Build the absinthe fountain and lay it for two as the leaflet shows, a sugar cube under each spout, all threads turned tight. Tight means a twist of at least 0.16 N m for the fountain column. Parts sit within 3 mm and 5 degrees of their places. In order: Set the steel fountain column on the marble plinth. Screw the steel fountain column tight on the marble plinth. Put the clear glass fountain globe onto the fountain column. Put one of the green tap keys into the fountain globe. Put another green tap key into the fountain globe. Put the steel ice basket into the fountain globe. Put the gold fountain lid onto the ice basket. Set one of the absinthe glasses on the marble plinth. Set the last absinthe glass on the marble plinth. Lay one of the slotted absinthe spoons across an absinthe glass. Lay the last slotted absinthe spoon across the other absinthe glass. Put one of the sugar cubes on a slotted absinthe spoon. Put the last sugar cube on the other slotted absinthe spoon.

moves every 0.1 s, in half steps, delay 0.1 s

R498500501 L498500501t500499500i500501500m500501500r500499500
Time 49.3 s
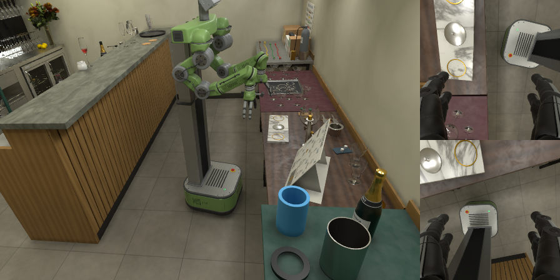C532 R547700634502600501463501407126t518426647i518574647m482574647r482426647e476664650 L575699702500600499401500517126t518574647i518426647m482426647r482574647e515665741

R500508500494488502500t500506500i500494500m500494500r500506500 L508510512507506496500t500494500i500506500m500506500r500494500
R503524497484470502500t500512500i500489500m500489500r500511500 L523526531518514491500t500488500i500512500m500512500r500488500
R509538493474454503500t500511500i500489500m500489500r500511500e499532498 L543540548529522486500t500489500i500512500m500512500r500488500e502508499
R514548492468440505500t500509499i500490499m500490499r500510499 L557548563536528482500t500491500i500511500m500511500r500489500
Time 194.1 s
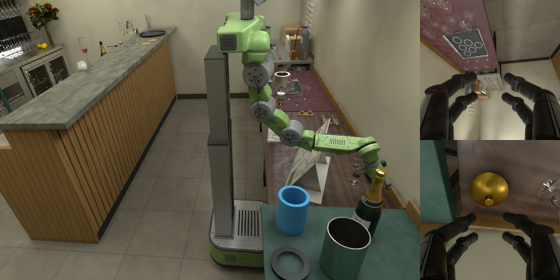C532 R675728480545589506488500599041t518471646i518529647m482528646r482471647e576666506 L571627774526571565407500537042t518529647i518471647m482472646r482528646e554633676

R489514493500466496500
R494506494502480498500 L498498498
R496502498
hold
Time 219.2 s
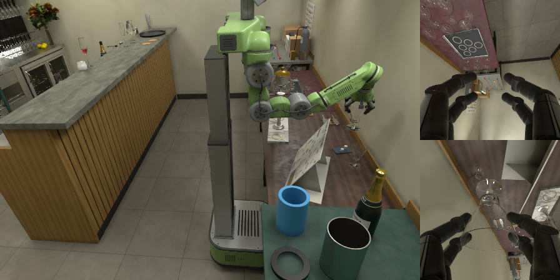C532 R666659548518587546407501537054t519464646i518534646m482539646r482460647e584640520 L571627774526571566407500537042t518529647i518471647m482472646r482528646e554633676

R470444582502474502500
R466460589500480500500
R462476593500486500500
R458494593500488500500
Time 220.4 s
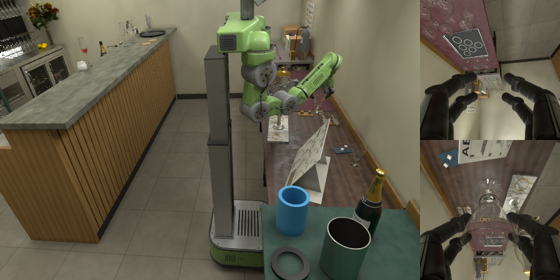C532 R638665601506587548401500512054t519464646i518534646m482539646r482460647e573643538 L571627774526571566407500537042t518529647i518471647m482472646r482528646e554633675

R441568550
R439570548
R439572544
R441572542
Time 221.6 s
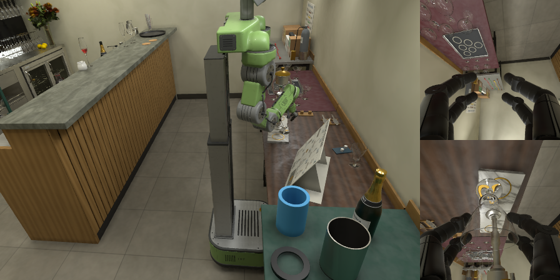C532 R602713629507587548401500513054t519464646i518534646m482539646r482460646e551665537 L571627774526571566407500537042t518529647i518471647m482472646r482528646e554633675

R471538516
R481524509
R488514505
R492508503500502500500
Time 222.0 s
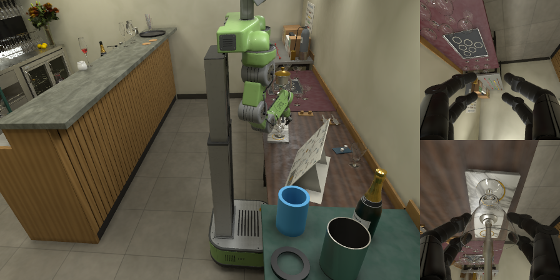C532 R596721632507587548401500513054t519464646i518534646m482539646r482460646e550667537 L571627774526571565407500537042t518529647i518471647m482472646r482528646e554633675

R496504500
R498500498
hold
hold
R501500508
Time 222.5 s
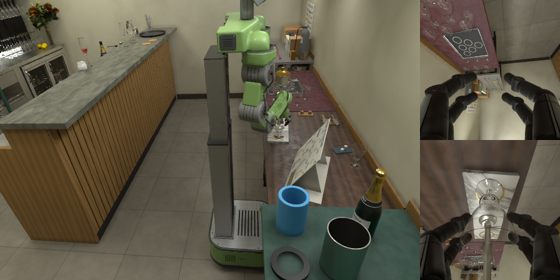C532 R595722633507587548401500514054t519464646i518534646m482539646r482460646e549667537 L571627774526571565407500537042t518529647i518471647m482472646r482528646e554633675

R501502518
R502502522498500502500
R499502518
R499504510
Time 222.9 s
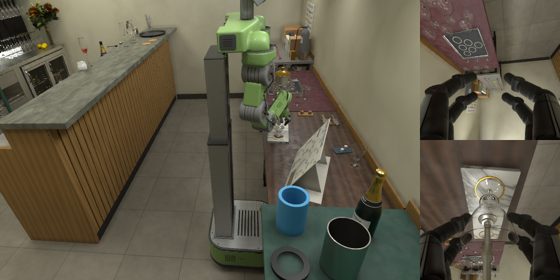C532 R596722636507588547401500514054t519464646i518534646m482539646r482460646e551667541 L571627774526571566407500537042t518529647i518471647m482472646r482528646e554633675

R500508502
R500508498
R500508496
R498506496
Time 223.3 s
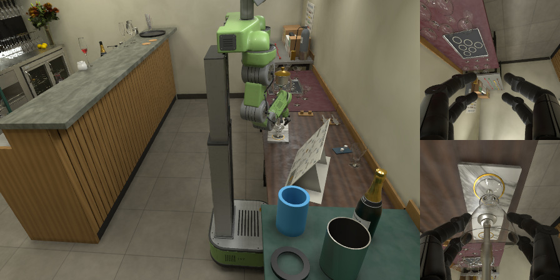C532 R596724638506588547401499514054t519464646i518534646m482539646r482460646e552667542 L571627774526571566407500537042t518529647i518471647m482472646r482528646e554633675

R500504498
R500504500
hold
hold
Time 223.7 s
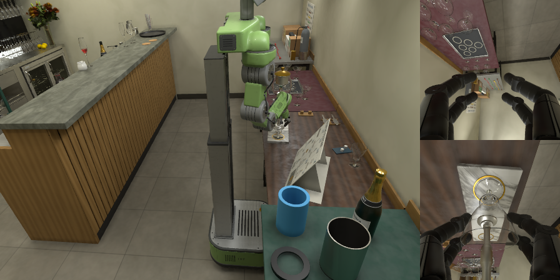C532 R596726638506588547401500514054t519464646i518534646m482539646r482460646e552667542 L571627774526571566407500537042t518529647i518471647m482472646r482528646e554633675

R498500496t499508499i501487498m501489499r501512499
Rt500503500i500495500m500496500r500504500
Rt500499500i500501500m500501500r500499500
Rt500499500i500501500m500501500r500499500
Rt500498500i500502500m500502500r500498500
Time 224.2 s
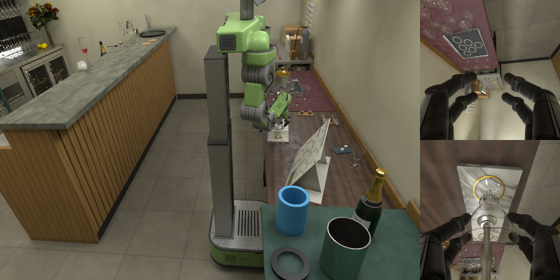C532 R596726638506588547401500514057t519463646i518536647m482540647r482459647e552667542 L571627774526571566407500537042t518529647i518471647m482472646r482528646e554633675

Rt500498500i500502500m500502500r500498500
R500500498t500494500i500507500m500505500r500495500
Rt500489500i500513500m500510500r500490500
Rt500485500i500517500m500515500r500485500
Rt500486500i500515500m500513500r500486500
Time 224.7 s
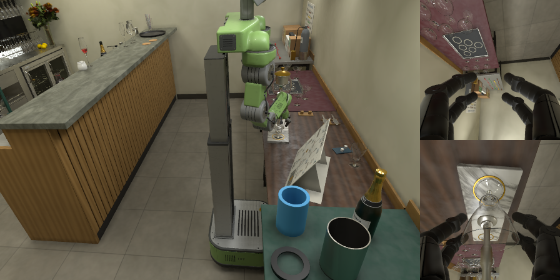C532 R596726638506588547401500514076t519454647i518546647m482548647r482451647e552667542 L571627774526571566407500537042t518529647i518471647m482472646r482528646e554633675

Rm500508500r500493500
hold
hold
hold
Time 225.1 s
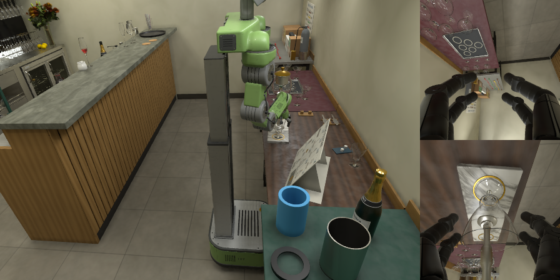C532 R596726638506588547401500514099t519442647i518557647m482558647r482442647e552667542 L571627774526571565407500537042t518529647i518471647m482472646r482528646e554633675

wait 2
R498484474 Lt500505500i500495500m500494501r500506501
R496466450 Lt500511500i500489500m500488501r500512501
R499448434502500500500 Lt500516500i500484500m500484500r500516500
R505436427502502500500 Lt500517500i500482500m500482500r500518500
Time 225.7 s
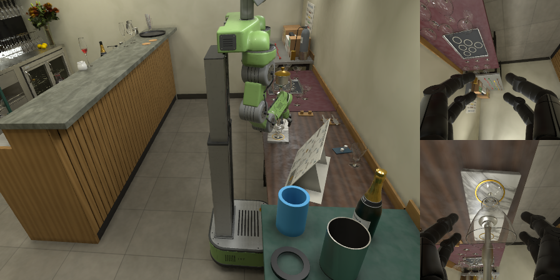C532 R596723633507588547401500514099t519442647i518558647m482558647r482442647e550667538 L571627775526571565407500537051t518534647i518467647m482467647r482533647e554633675

R509426427504502500500 Lt500517500i500482500m500482500r500518500
R513420431504502500500 Lt500513500i500486500m500486500r500514500
R519416434504502500500
R524412438e493486484
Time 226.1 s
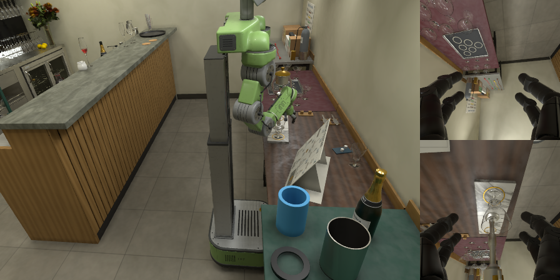C532 R598708618508586550401500516099t519442647i518558647m482558647r482442647e544665528 L571626774526571566407500537093t518555647i518446647m482446647r482554647e554633675

R524410442504502500500
R526410444504502500500 L502498494
R528410444504502500500 L516500475500502500500
R528408444504502500500 L533504454500506500500
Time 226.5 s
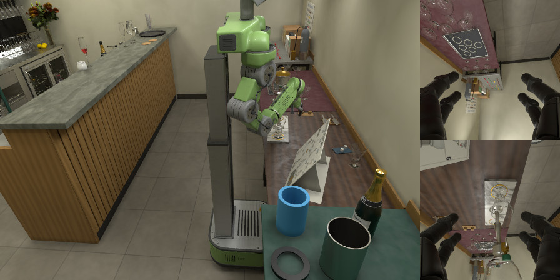C532 R603689606509585552402500517099t519442647i518558647m482558647r482442647e543662525 L571627774526571565407500537099t518558647i518442647m482443647r482557647e554633675

R530410444504504500500 L550506436500510502500
R532410444506506500500 L557508426498512502500
R534414441506506500500 L563510421498512500500
R536418435504508500500 L564512417498514500500
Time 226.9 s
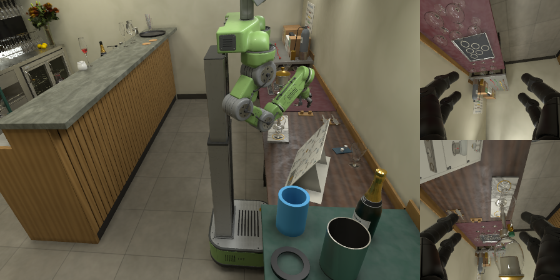C532 R610669594511583555402500520099t519442647i518558647m482558647r482442647e545655525 L581628762529571564409499542100t518558647i518442647m482443647r482557647e558638668

R537424431504510498500 L564512417496514500500e519524457
R539432427504512498500 L562510417496514500500
R541438423506514500500 L562510417496516500500
R542444419504516498500 L562512417498516500500
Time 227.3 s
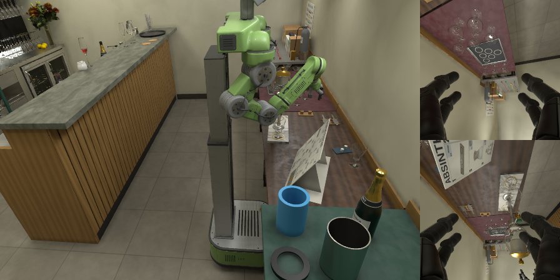C532 R618653580516580557404499527099t519442647i518558647m482558647r482442647e548647525 L595631745535572560414500550100t518558647i518442647m482443647r482557647e562643657

R546454415504518498500 L564510417498516500500
R548464412504520498500 L564510417496516502500
R548472408504522498500 L562512417496516502500
R548480406504524498500 L562512417498516500500
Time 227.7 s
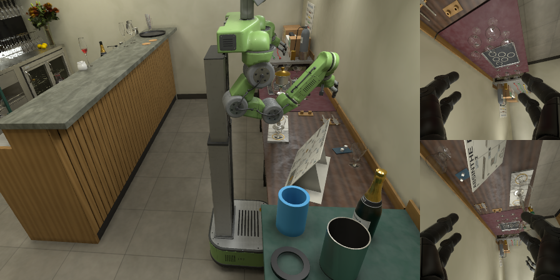C532 R629643562524578558408499540099t519442647i518558647m482558647r482442647e555644523 L609633727540573555420499560100t518558647i518442647m482443647r482557647e565646647

R546488407502526498500 L560510418498518500500
R545494405502528498500 L560510416498518500500
R543500405502530496500 L560510416496518500500
R541500403502530496500 L560510418496520500500
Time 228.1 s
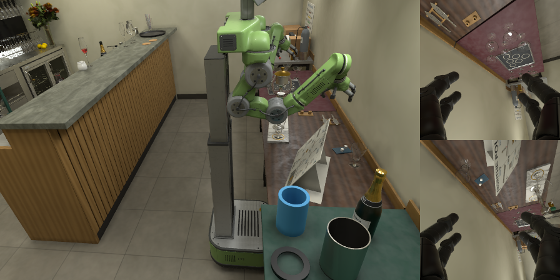C532 R640640542535576554417499556099t519442647i518558647m482558647r482442647e560642518 L623636710546574549427499569100t518558647i518442647m482443647r482557647e566649638

R535498399502532496500 L560510418498520502500
R529494398502536498500e505502486 L560510418498520502500e511510479
R523488400502536496500e499494488 L558510418498520500500e511510483
R517484399502538496500 L558510418498522500500e511508483
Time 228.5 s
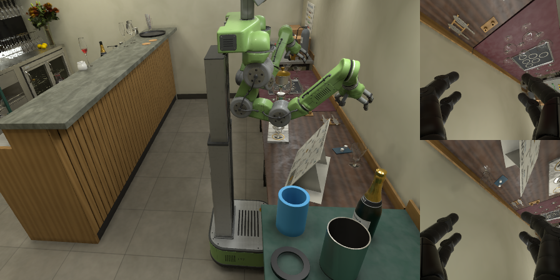C532 R648639520549575546432499574099t519442647i518558647m482558647r482442647e563643513 L637638692551575542438499578100t518558647i518442647m482443647r482557647e568650633

R511480397500538496500 L558510418498522500500
R507478397500540498500 L558512418498524500500
R501474398500540496500 L556510418498526500500
R497472398500540496500 L556510416498526502500
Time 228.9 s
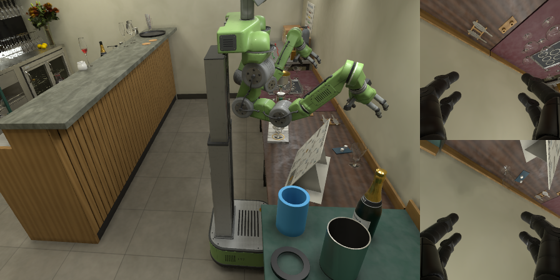C532 R652636498561573531455499589099t519442647i518558647m482558647r482442647e564641507 L650641674557576533451499587100t518558647i518442647m482443647r482557647e570652629

R491470400500542496500 L554508416498528502500
R487468403500542496500 L554510416498530500500
R483466405500542496500 L550514416498534500500
R481462405500542496500 L548520414500536500500
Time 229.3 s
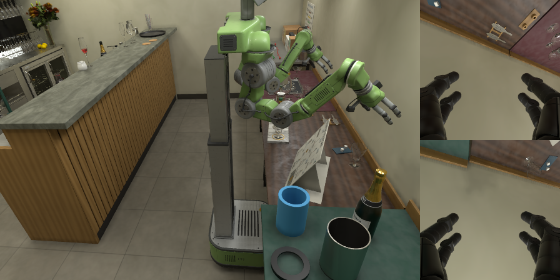C532 R651630475569571512484499599099t519442647i518558647m482558647r482442647e565639502 L663643655561577520470499595100t518558647i518442647m482443647r482557647e575651626

R477462405498542498500 L542528415500538500500
R475462406498542498500 L538536415498538500500
R473462408498542496500 L534544417498538500500
R471462408498542496500 L528550420498540498500
